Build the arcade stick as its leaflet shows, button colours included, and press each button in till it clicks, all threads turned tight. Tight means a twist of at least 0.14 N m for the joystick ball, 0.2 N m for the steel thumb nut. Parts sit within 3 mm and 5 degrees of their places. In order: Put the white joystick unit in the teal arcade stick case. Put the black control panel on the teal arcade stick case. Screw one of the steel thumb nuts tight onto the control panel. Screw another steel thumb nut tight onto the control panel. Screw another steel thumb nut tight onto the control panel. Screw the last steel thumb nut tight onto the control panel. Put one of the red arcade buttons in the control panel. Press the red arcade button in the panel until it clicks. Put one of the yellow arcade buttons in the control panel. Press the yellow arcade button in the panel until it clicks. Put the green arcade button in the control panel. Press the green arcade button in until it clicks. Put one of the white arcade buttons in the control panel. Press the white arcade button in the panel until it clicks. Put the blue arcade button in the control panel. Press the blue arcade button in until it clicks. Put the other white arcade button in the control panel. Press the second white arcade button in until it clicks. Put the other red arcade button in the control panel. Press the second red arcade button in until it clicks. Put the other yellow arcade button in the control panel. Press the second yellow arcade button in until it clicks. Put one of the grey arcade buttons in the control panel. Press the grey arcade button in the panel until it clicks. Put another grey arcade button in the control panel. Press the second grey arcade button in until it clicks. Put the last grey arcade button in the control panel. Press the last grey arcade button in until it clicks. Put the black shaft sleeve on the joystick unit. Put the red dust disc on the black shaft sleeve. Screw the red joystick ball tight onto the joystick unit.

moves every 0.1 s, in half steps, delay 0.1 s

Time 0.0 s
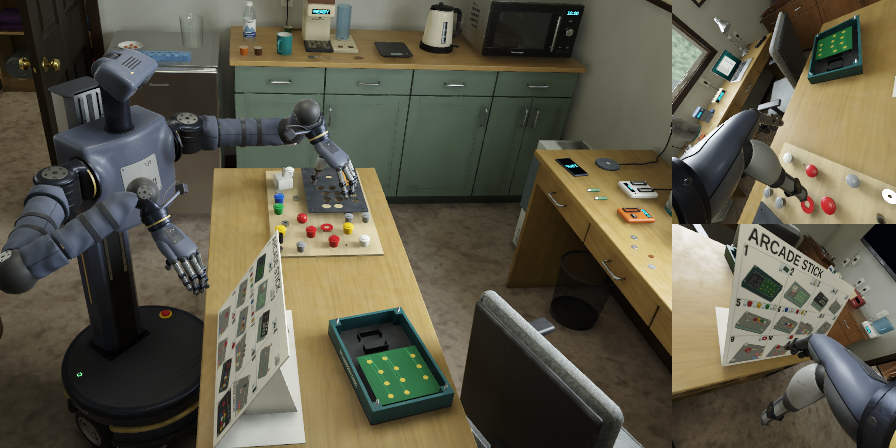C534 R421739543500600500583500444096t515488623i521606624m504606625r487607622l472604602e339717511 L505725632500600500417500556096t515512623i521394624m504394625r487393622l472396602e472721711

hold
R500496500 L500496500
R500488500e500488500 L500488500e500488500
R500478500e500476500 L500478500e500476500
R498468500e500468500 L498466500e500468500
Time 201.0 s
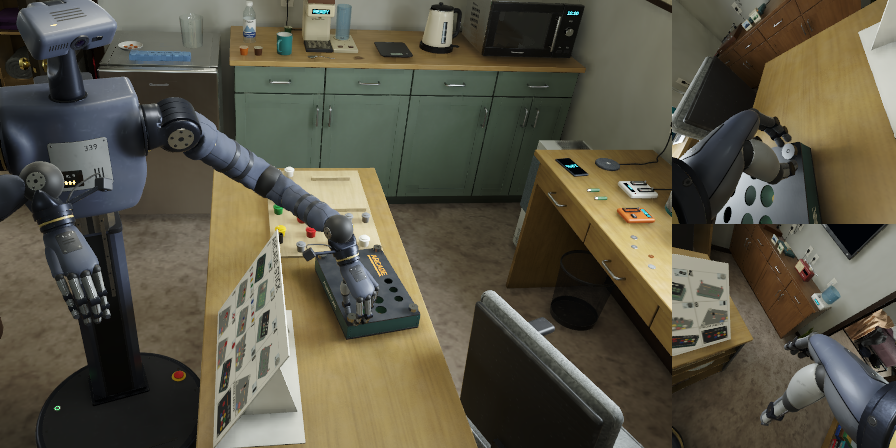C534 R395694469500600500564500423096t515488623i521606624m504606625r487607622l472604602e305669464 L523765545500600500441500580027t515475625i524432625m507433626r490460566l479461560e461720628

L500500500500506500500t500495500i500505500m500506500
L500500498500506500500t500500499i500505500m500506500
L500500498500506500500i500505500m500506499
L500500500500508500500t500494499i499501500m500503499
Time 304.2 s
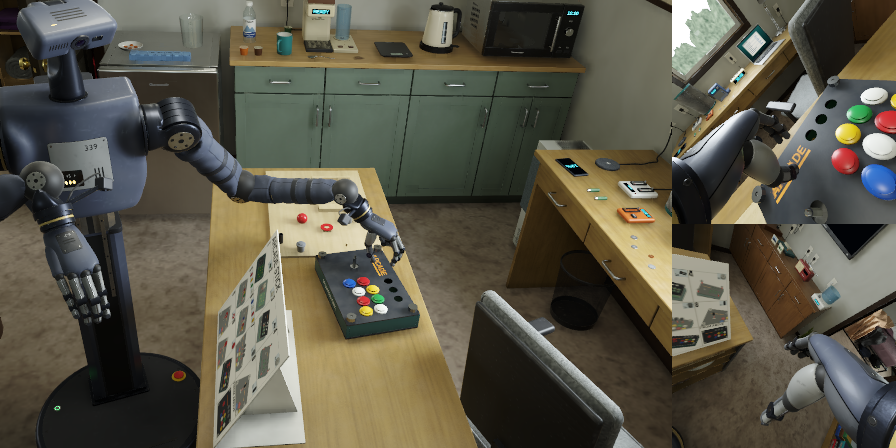C534 R395694469500600500564500423096t515488623i521606624m504606625r487607622l472604602e305669464 L545759601511599494403512519041t515481624i523425626m506425626r490460566l479461560e441729635

L494502606502462506500
L491500608502462506500
L489498610502462506500
L487500611502462506500
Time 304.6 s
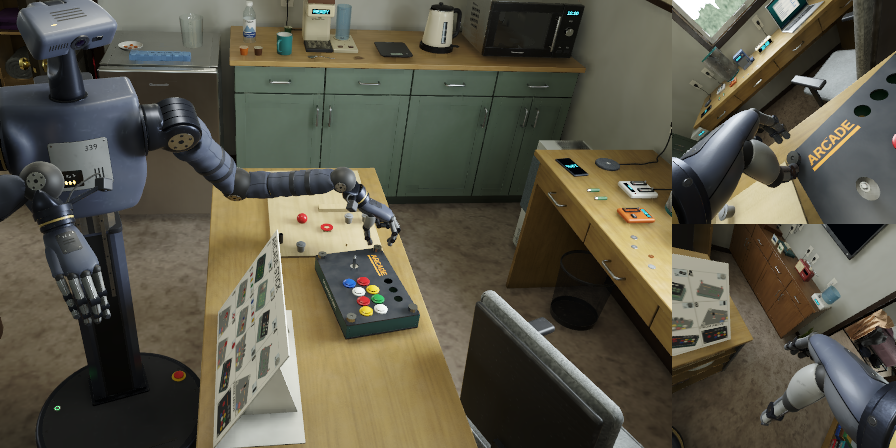C534 R395694469500600500564500423096t515488623i521606624m504606625r487607622l472604602e305669464 L543759623508600497401508492041t515481624i523425626m506425626r490460566l479461560e438729637

L485500611502464504500
L485500611502464504500
L487500611502464506500
L487502607500464506500
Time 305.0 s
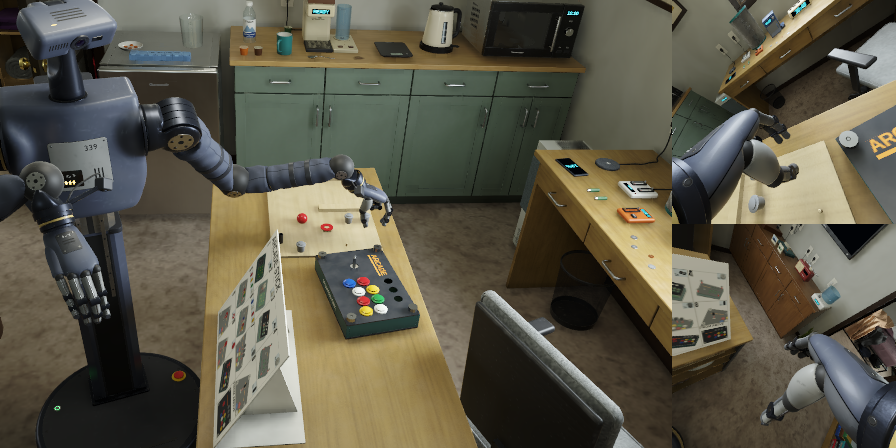C534 R395694469500600500564500423096t515488623i521606624m504606625r487607622l472604602e305669464 L540759647505600499406504465041t515481624i523425626m506425626r490460566l479461560e436728640

L488508599502464506500
L489516587502468504500
L491524576502474504500
L493534554502486502500
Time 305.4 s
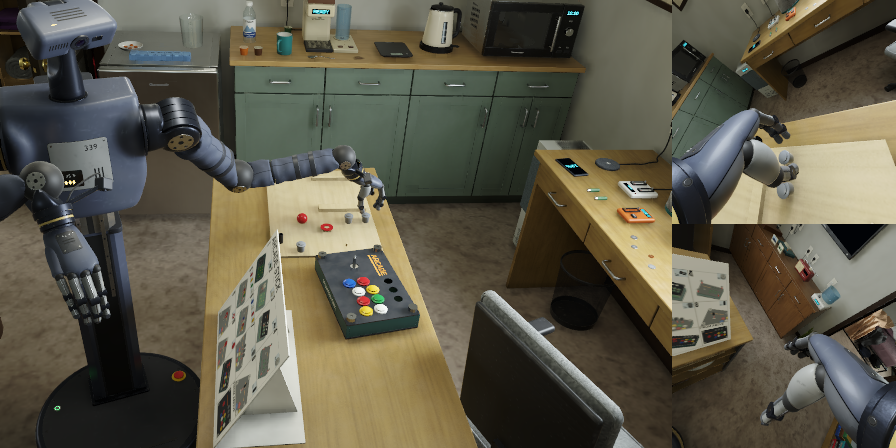C534 R395694469500600500564500423096t515488623i521606624m504606625r487607622l472604602e305669464 L538761669501600499418500443041t515481624i523425626m506425626r490460566l479461560e439725642

L496534530
L497524512
hold
hold
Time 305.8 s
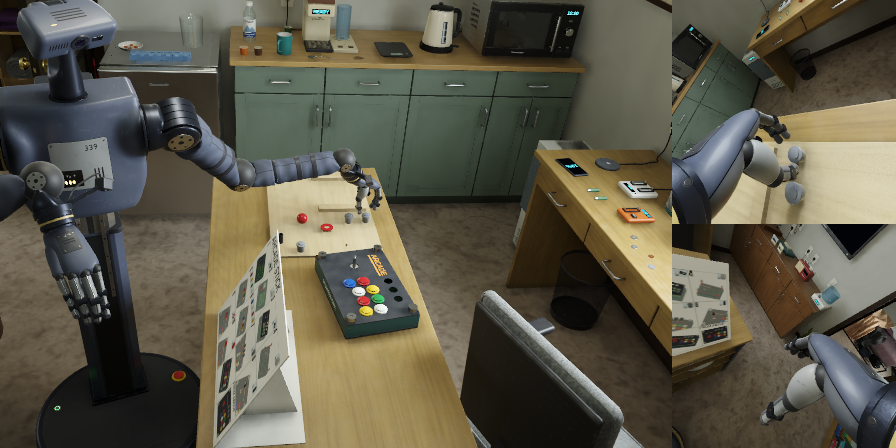C534 R395694469500600500564500423096t515488623i521606624m504606625r487607622l472604602e305669464 L537768677500600500422500438041t515481624i523425626m506425625r490460566l479461560e439725642

hold
L500512500t500495500i500506500m500505500
L500522500
L500524500t500495500m500505500
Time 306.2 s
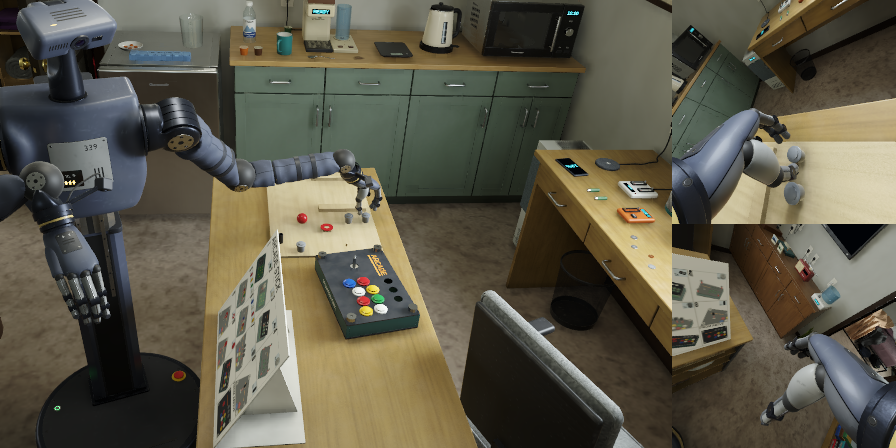C534 R395694469500600500564500423096t515488623i521606624m504606625r487607622l472604602e305669464 L537769677500600500422500438040t515480624i523426626m506426626r490460566l479461560e439725642

L500518500t500495500i500506500m500505500
L498512500t500496500i500506500m500505500
Lt500496500i500506500m500505500
Lt500501500i500501500m500505500
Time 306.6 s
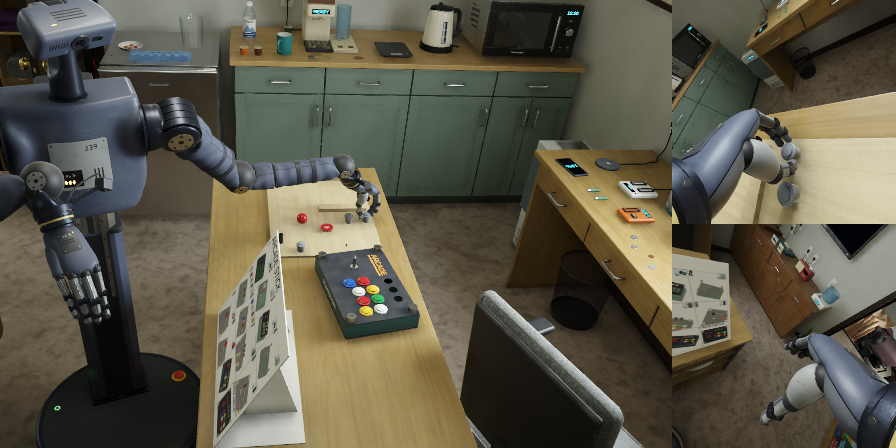C534 R395694469500600500564500423096t515488623i521606624m504606625r487607622l472604602e305669464 L537773677500600500422500438026t515475625i524434626m506433626r490460566l479461560e439726641

Lm500505500
Lm500506500
Lt500495499i500503499m500501499
Lt500489498i500505499m500502499r500499498l500499499
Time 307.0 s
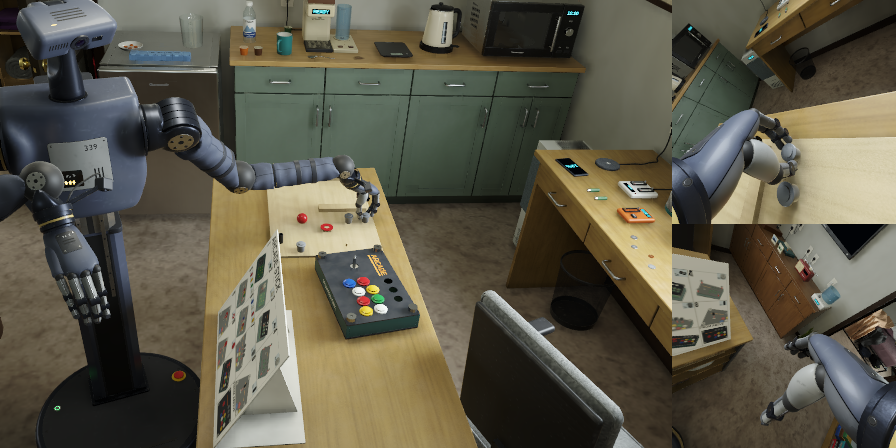C534 R395694469500600500564500423096t515488623i521606624m504606625r487607622l472604602e305669464 L537773677500600500422500438025t515476625i524435626m506438626r490460566l479461560e439726641

Lt501485497i499507498m500503498r500500497l501500497
Lt501488497
Lm500505497r500500497l501499497
Lr500500497l501499497
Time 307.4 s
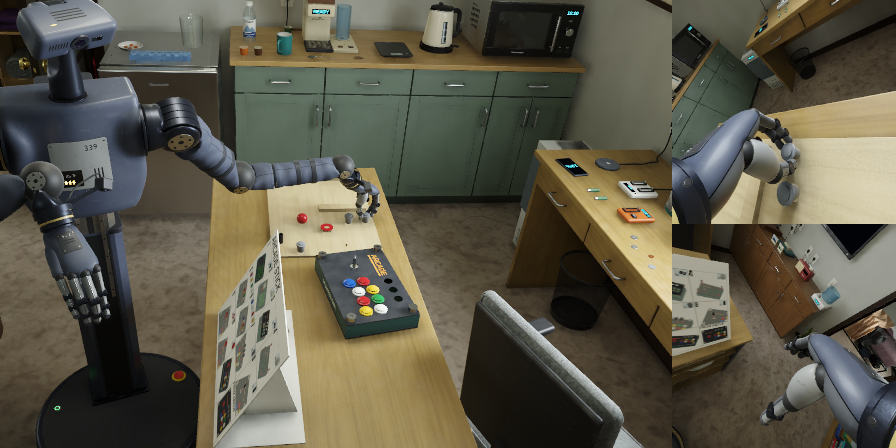C534 R395694469500600500564500423096t515488623i521606624m504606625r487607622l472604602e305669464 L537773677500600500422500438022t515474624i524436626m506437626r490460564l479461557e439726641

L500500500m500505498
Lr500500497l500500498
L500496498
L502478494r500499497l500500498
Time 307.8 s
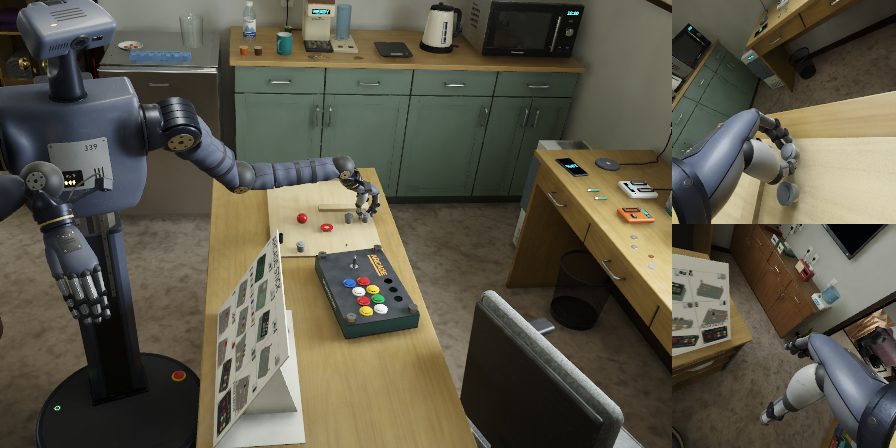C534 R395694469500600500564500423096t515488623i521606624m504606625r487607622l472604602e305669464 L537773677500600500422500438022t515474624i524436625m506437625r490460561l479460555e439726641

L505456484
L513446459500506500500
L520448431500512500500r500499498l500499499
L527462412500518500500
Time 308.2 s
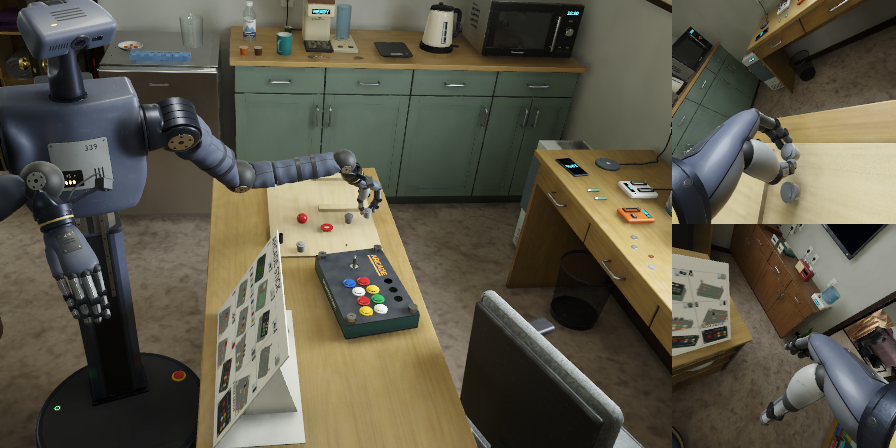C534 R395694469500600500564500423096t515488623i521606624m504606625r487607622l472604602e305669464 L538765672500600500421500439022t515474624i524436625m506437625r490459558l479460553e440725641

L530476402500522500500e517500489
L530488400500522502500r499499499l500499499
L530494400498522502500t502487497i499507498
L530494400498522500500t502489498r499498499
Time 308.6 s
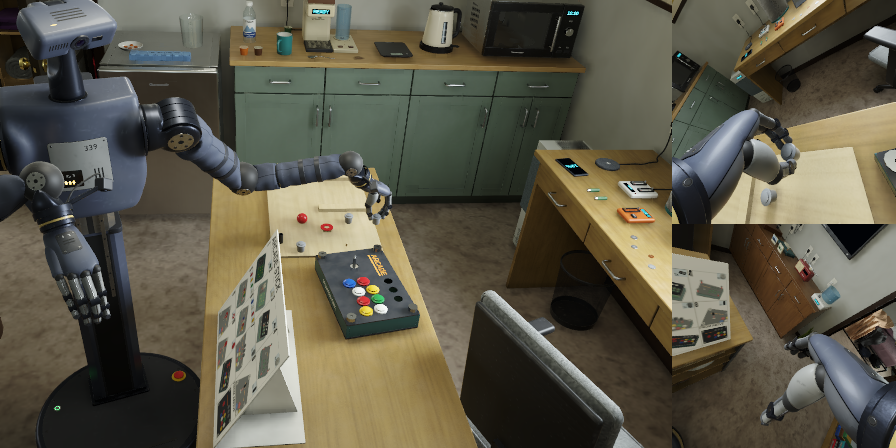C534 R395694469500600500564500423096t515488623i521606624m504606625r487607622l472604602e305669464 L544760652500600501413500451022t515474624i524436625m506437625r490458556l478459552e443726639

L528494398500522500500
L526494397500522500500
L524494397498524500500
L518496397498522500500
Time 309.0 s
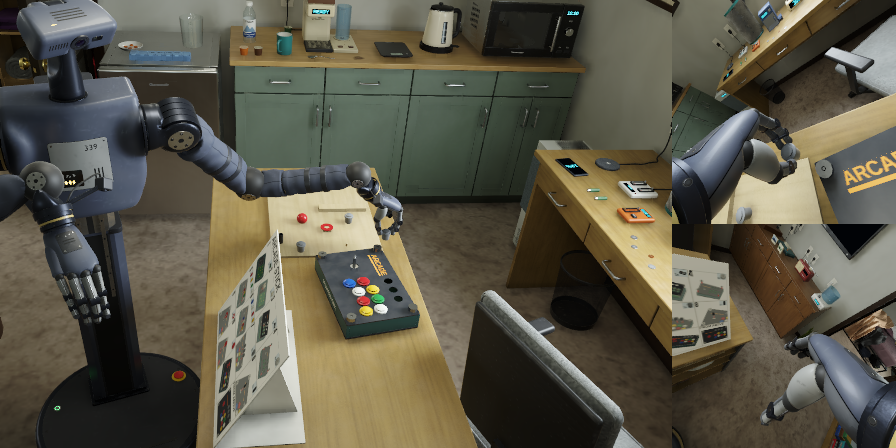C534 R395694469500600500564500423096t515488623i521606624m504606625r487607622l472604602e305669464 L550759631500600501406500466022t515474624i524436625m506437625r489457556l478458551e449726633

L512496397498520500500
L504494396500520500500e520500475
L498494396500518500500e515502477
L488498401498520500500e507506478
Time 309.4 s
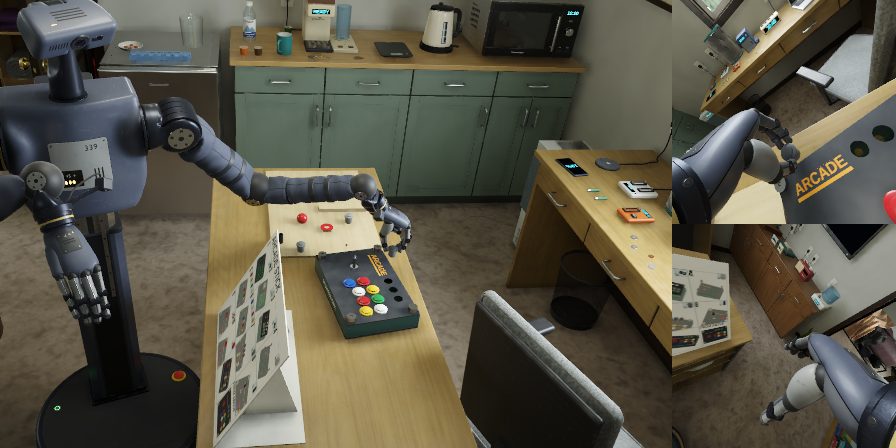C534 R395694469500600500564500423096t515488623i521606624m504606625r487607622l472604602e305669464 L553758608500600501402500481022t515474625i524436625m506437625r489457556l478458551e453727627

L482500409498520500500t501487497
L482508431500514500500t501489497
L489512455
L495510480498502500500
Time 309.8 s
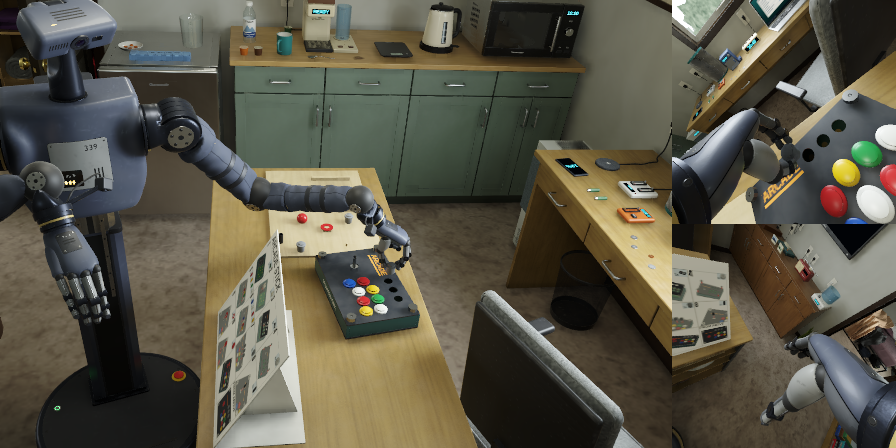C534 R395694469500600500564500423096t515488623i521606624m504606625r487607622l472604602e305669464 L550758589500600501400500494022t515474624i524436625m506437625r489457556l478458551e455728622

hold
hold
hold
hold
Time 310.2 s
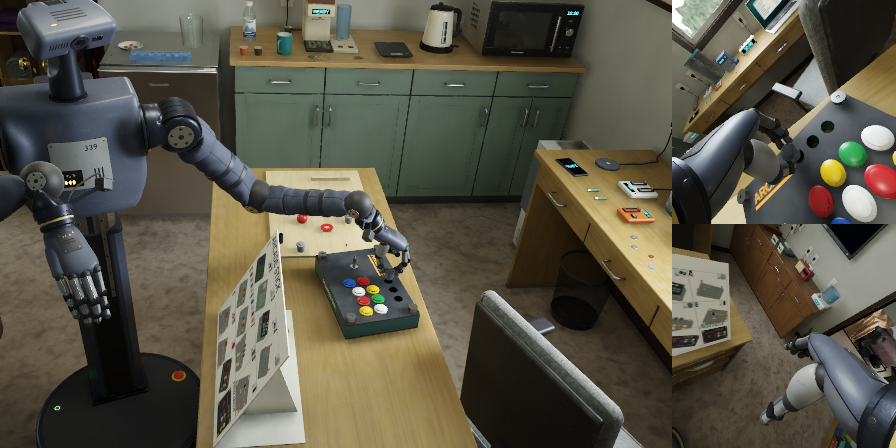C534 R395694469500600500564500423096t515488623i521606624m504606625r487607622l472604602e305669464 L549759587500600500400500494022t515474624i524436625m506437625r489457556l478458551e454729621

hold
L500506498
L498512498
L498514500
L500516500
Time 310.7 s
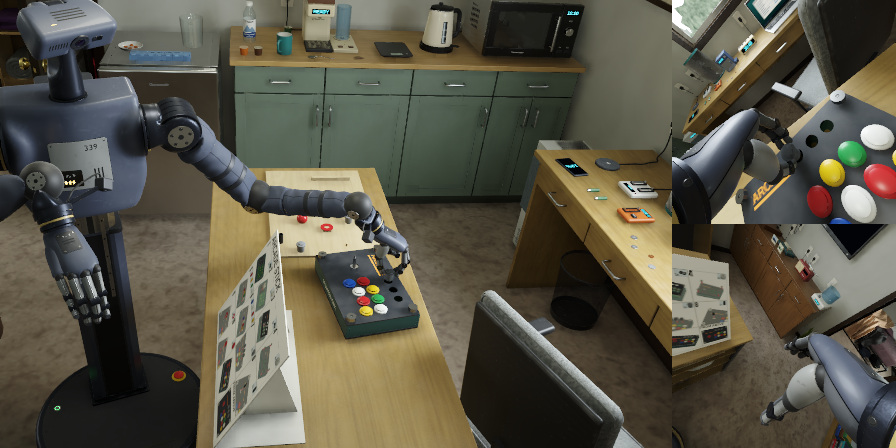C534 R395694469500600500564500423096t515488623i521606624m504606625r487607622l472604602e305669464 L549760587500600500400500494022t515474624i524436625m506437625r489457556l478458551e454729621

L500522500
L500524500
L500516500
L500506500
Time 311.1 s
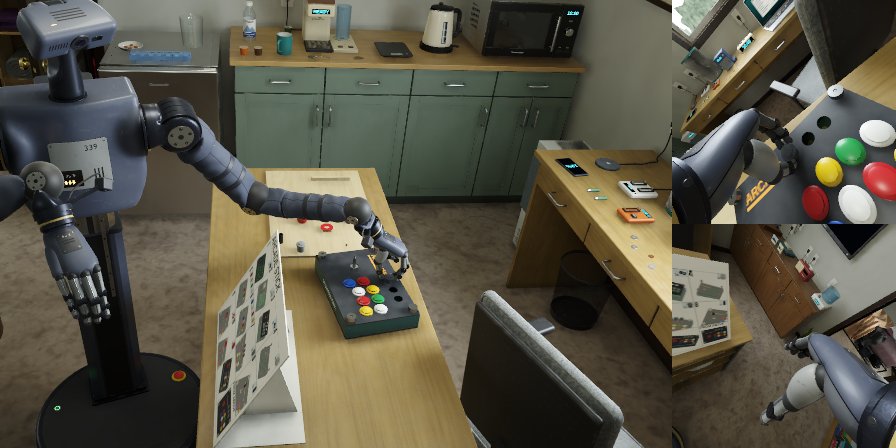C534 R395694469500600500564500423096t515488623i521606624m504606625r487607622l472604602e305669464 L549765587500600500400500494022t515474624i524436625m506437625r489457556l478458551e453730620

hold
hold
Lt501494499i500503499m500502499
L500498500t500501500i500501500m500501500
Lt500502500i500498500m500498500
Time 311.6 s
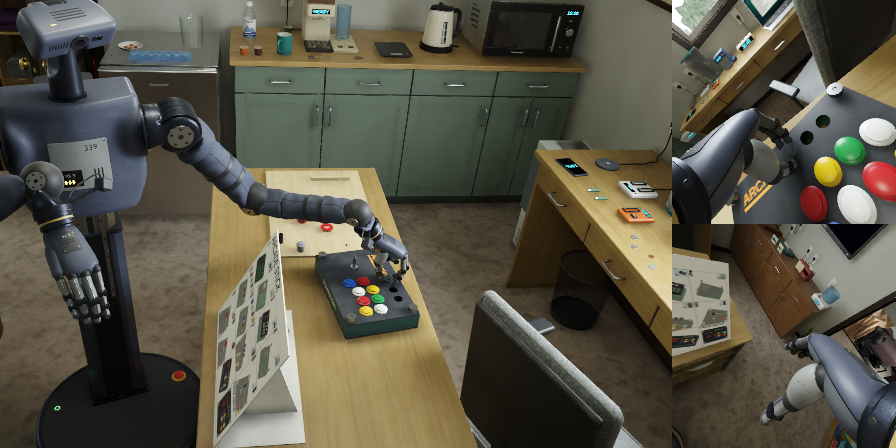C534 R395694469500600500564500423096t515488623i521606624m504606625r487607622l472604602e305669464 L549765587500600500400500494023t515474624i524436625m506437625r489457556l478458551e453730620

L500494500t500503500i500497500m500497500
L498482500500500494500t500503500i500496500m500496500
L498472500501500488500t500503500i500496500m500496500
L508476500501500484500t500501500i500496500m500495500r500502504l501502502
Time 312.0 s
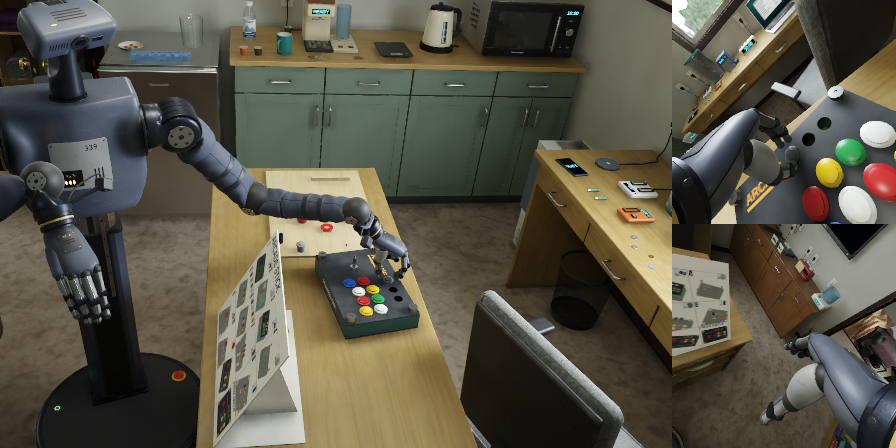C534 R395694469500600500564500423096t515488623i521606624m504606625r487607622l472604602e305669464 L549763587503600500400503494029t515478624i524433625m506434625r489457556l478458551e453730621

L520484501501500482500t500499500r500501503l501502505
L526496502501500482500r500502507l500501504
L524506501501500482500r500500504l500501503
L516514501l500500502
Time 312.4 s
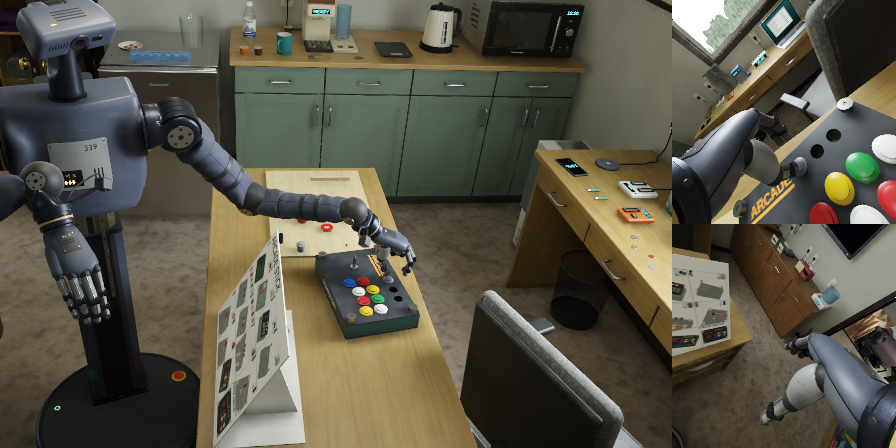C534 R395694469500600500564500423096t515488623i521606624m504606625r487607622l472604602e305669464 L554760587516599501401516494033t515478624i524430625m506430625r490459561l478460555e451731621

L504518500500500496500r500500502
L500516500r500500502l501500502
L500522500
Lr500500502l500500502
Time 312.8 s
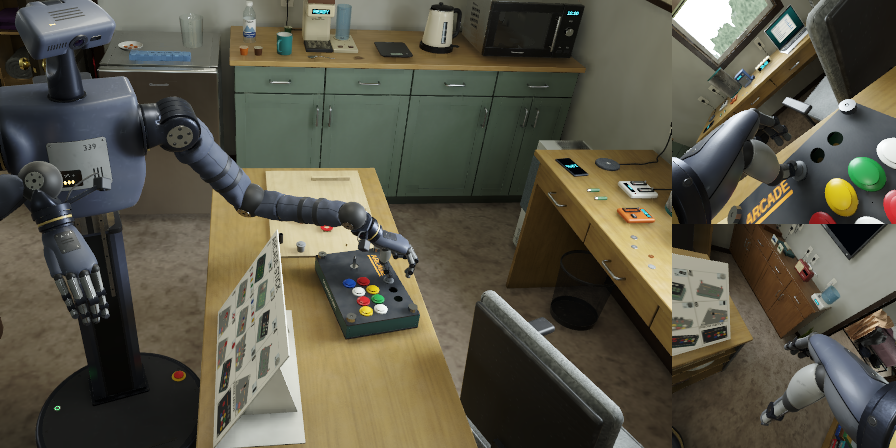C534 R394694469500600500564499423096t515488623i521606624m504606625r487607622l472604602e305669464 L555762587520598501402520495032t515476624i524429625m506430625r490459564l478461557e450732620

Ll500500502
L502522502r500501501
Lt502501501r500501501
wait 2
L497506518t502506501i500496500m500496500
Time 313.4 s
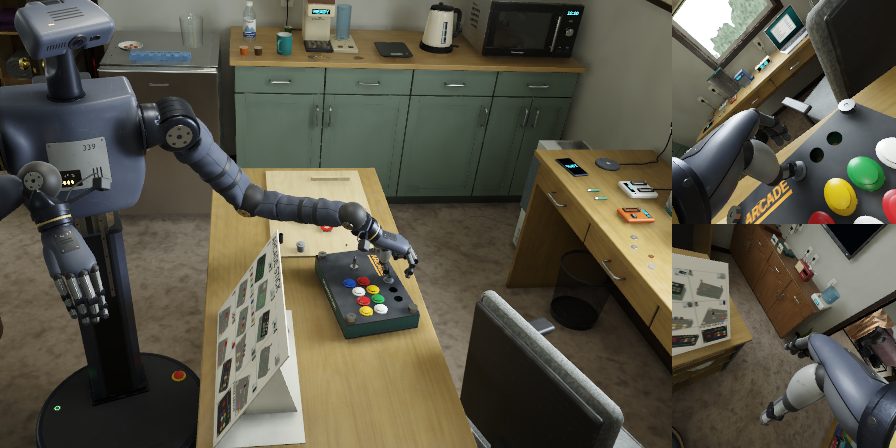C534 R394694469501600500564499423096t515488623i521606624m504606625r487607622l472604602e305669464 L555762587519598500402519495032t514476624i524429625m506430625r490460566l478461560e450732620

L488494537502498500500t502507501
L478486563500488502500t500509501m500496500
L469484582498478506500t500506500e472498534
L462486594498476506500t499500500
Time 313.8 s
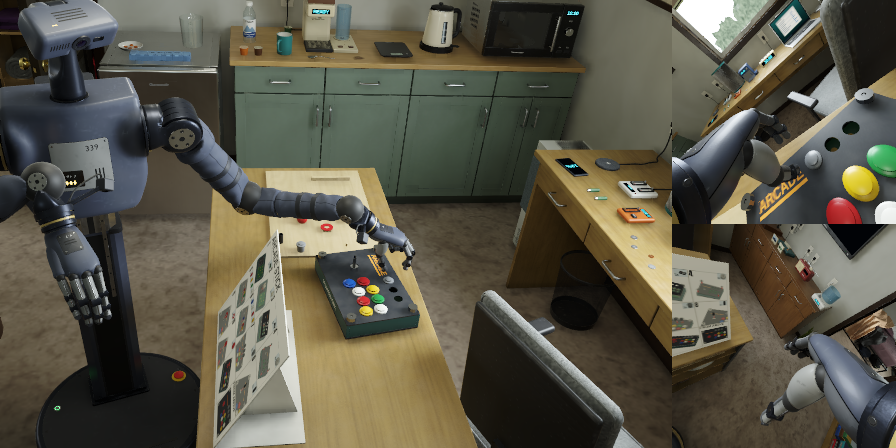C534 R395694469500600500564500423096t515488623i521606624m504606625r487607622l472604602e305669464 L552761596517598501402517489042t516483625i524426625m506426625r490460566l478461560e447732624

L462492598498476506500t499498499
L464500598498478506500
L466502598498478506500
L464502598500478508500
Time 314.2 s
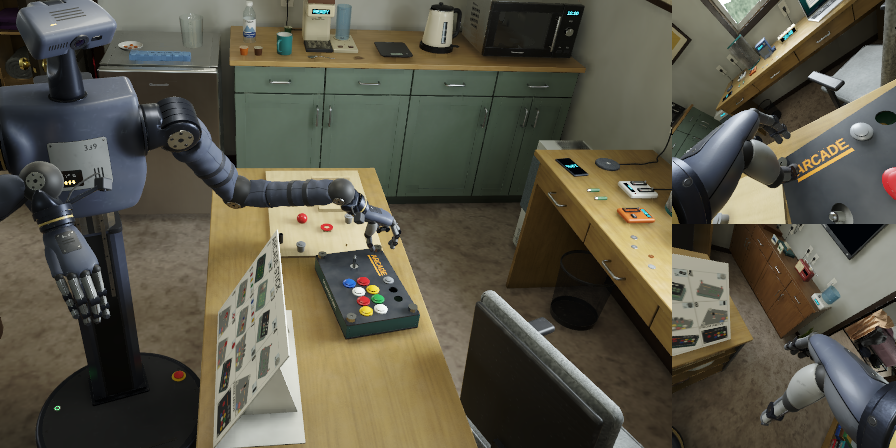C534 R395694469500600500564500423096t515488623i521606624m504606625r487607622l472604602e305669464 L544759617513599502405513472042t516482624i524426625m506425625r490460566l478461560e440732631

L464498598500478508500
L464498598498478506500e472492530
L464500598498478506500
L464500600498480506500
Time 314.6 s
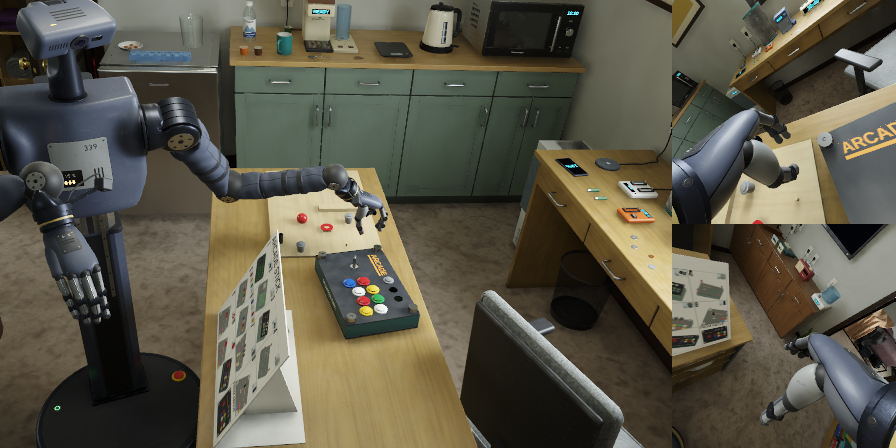C534 R395694469500600500564500423096t515488623i521606624m504606625r487607622l472604602e305669464 L536759638508600502410508457041t516482624i524426625m506425625r490460566l478461560e433731637

L464500598498480506500
L464504598500476506500
L464510596500474508500
L466518590498478508500
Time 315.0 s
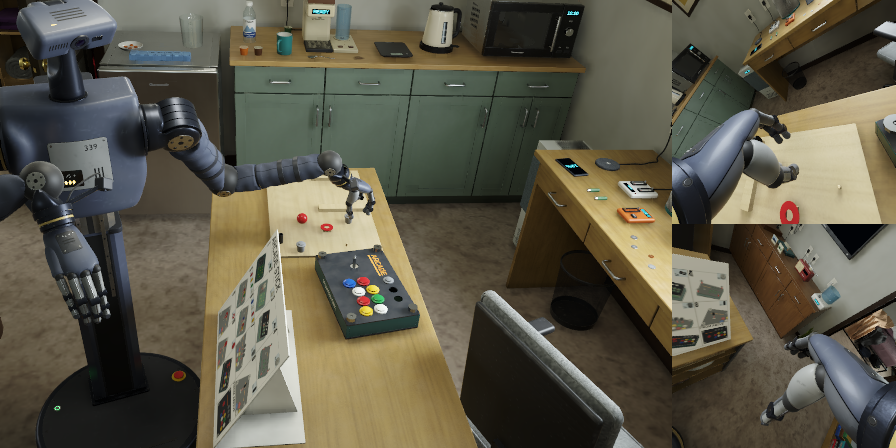C534 R395694469500600500564500423096t515488623i521606624m504606625r487607622l472604602e305669464 L528760659503600501418503443041t516482624i524426625m506425625r490460566l478461560e428730642

L471528578498484506500
L479534553500490502500
L488534527
L495522510
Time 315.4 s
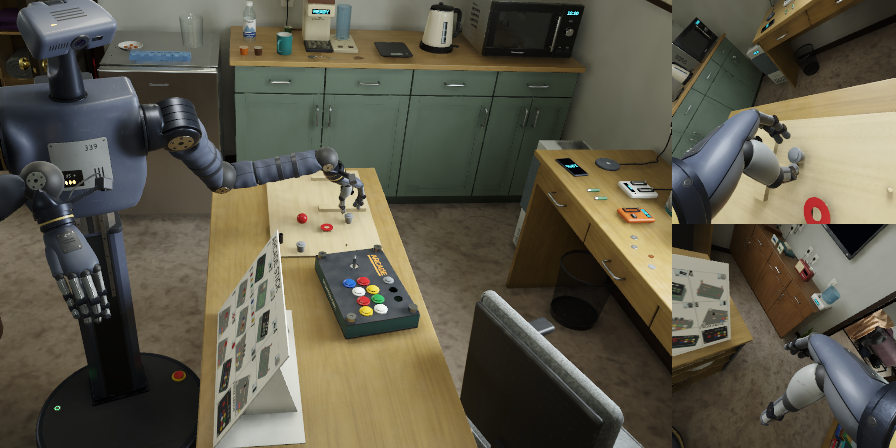C534 R395694469500600500564500423096t515488623i521606624m504606625r487607622l472604602e305669464 L523766673500600499425500434041t515482624i524426625m506425625r490460566l478461560e426728644

hold
hold
hold
L502510500t500496500i500505500m500505500
L502522500
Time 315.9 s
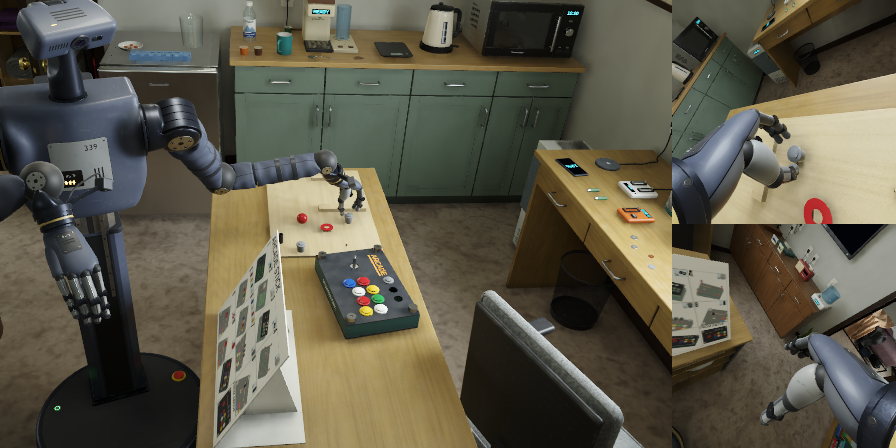C534 R395694469500600500564500423096t515488623i521606624m504606625r487607622l472604602e305669464 L523768674500600500425500434041t515482624i524426625m506425625r490460566l478461560e425729644

L500524500t500496500i500505500m500505500
L498520500t499496500i500506500m500505500
L500512498i500505500m500505500
Lt500496500i500506500m500505500
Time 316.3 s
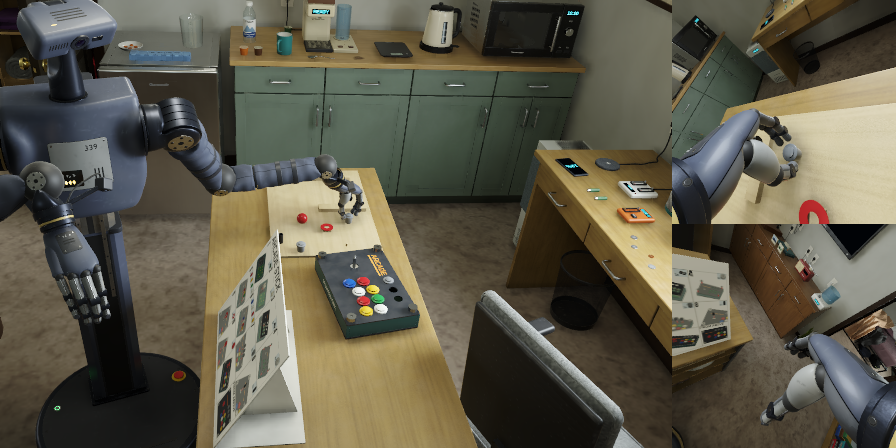C534 R395694469500600500564500423096t515488623i521606624m504606625r487607622l472604602e305669464 L523772674500600500425500434031t515478624i524431626m506431625r490460566l478461560e425730643

L500502500t500496500i500506500m500505500
Lt500496500i500506500m500505500
Lt500501500i499500500m500505500
Lt500496499i499503499m500501499
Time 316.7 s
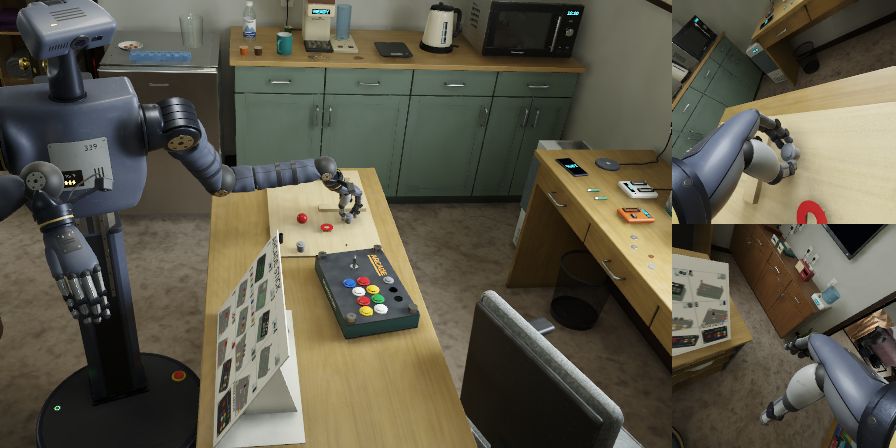C534 R395694469500600500564500423096t515488623i521606624m504606625r487607622l472604602e305669464 L523773674500600500425500434024t515475625i525437626m506436626r490460566l478461560e425730642

L500496500t501489498i498505498m500503498r500500498l501500498
L500478494t501485497i499507498m500503498r500500497
L501456482t501489497i499506498l501500497e499492512
L503444456500506500500t501489497i499507498m500505498r500500497
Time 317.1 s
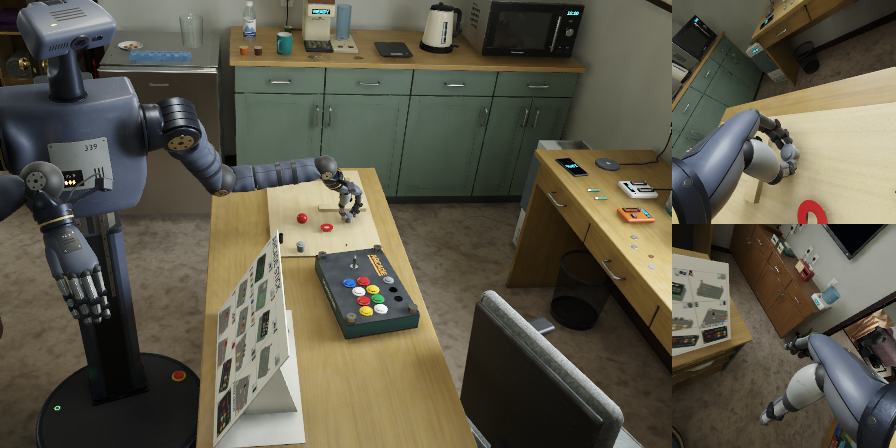C534 R395694469500600500564500423096t515488623i521606624m504606625r487607622l472604602e305669464 L523771673500600500425500434022t515474624i524437626m506437625r490460564l479461558e425730643

L502446430500514500500r500500497l501500497
L503462410500520500500t501488497
L506478398500524502500t501486497i499508498m500506498r500500497l500500498
L508488396500524502500t502485497i499509498r500499497l500500498
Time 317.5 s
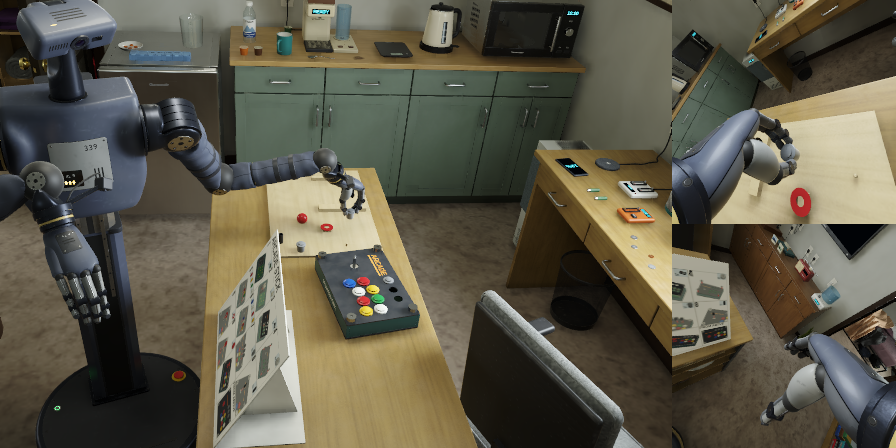C534 R395694469500600500564500423096t515488623i521606624m504606625r487607622l472604602e305669464 L523761660500600500419501441022t515474624i524437626m506437625r490460561l479461555e424730643

L508492396500522500500l500500498
L512494397498522500500r500499498l500499498
L516494395498522500500i498509497r500499498
L522492397500522500500e531502482
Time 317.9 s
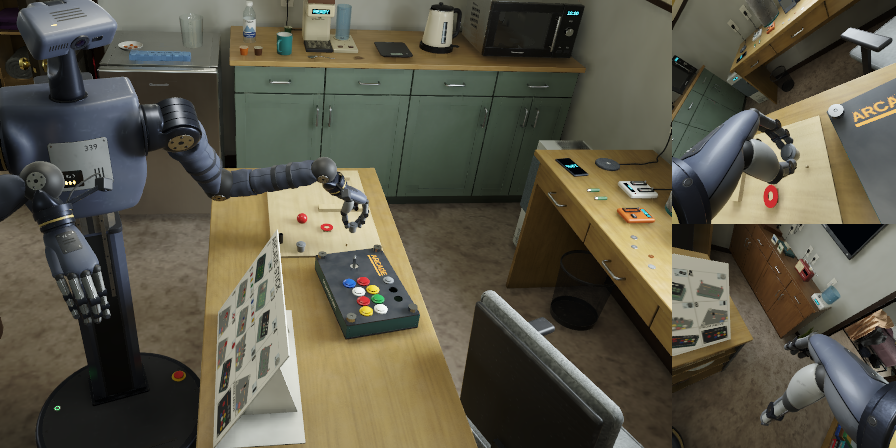C534 R395694469500600500564500423096t515488623i521606624m504606625r487607622l472604602e305669464 L525759638500600501411500455022t515474624i525438626m507437625r490459558l479460553e426732639

L528494400500522500500e539498482
L534494402498522500500t502485496r500499499l500499499
L538494402498522500500
L544494405500522500500
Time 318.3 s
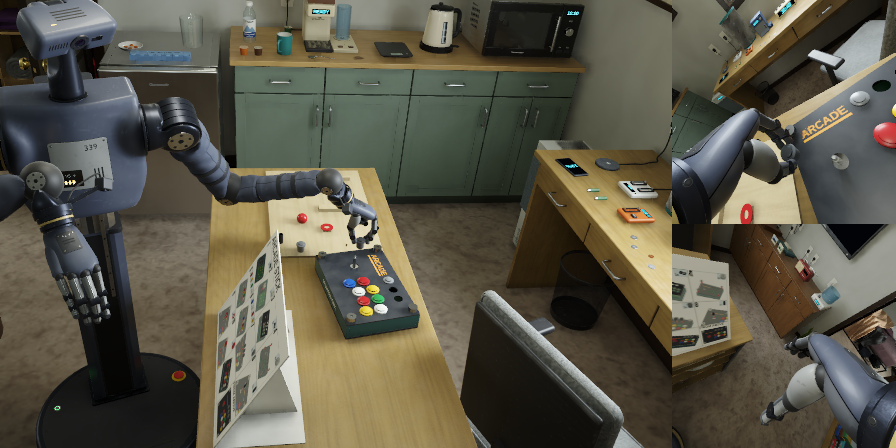C534 R395694469500600500564500423096t515488623i521606624m504606625r487607622l472604602e305669464 L531758616500600501404500470022t515474625i524438626m507437625r490458557l478459552e434732634

L548494407500522500500
L552494409498522500500
L554496411498522500500
L551500415500522500500
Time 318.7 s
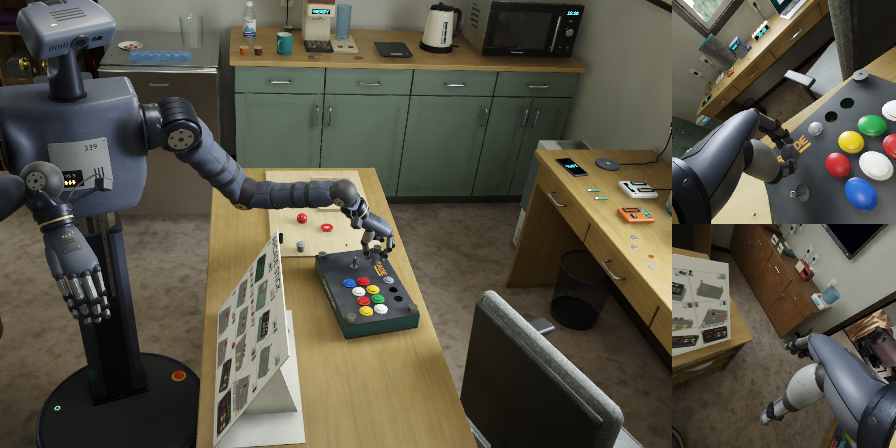C534 R395694469500600500564500423096t515488623i521606624m504606625r487607622l472604602e305669464 L541756596500600501401500486022t515474624i524438626m507437625r490458556l478459551e447731627

L545504421500522500500
L534512440498514498500e536486474
L522516463
L509512485
